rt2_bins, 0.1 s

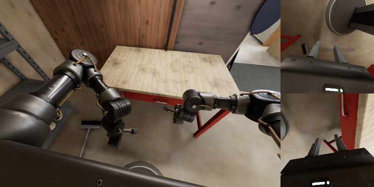R 507 -151 816, 45 1 -89, 89 0 45, 47. L 269 155 839, -6 0 -100, -100 -1 6, 44. Base. Camera 126 14 1457, 63 12 -77, 18 -98 0

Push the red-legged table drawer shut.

0 122 121 131 128 137 129 139 128 128 128 128 128 128 154 128 128 128
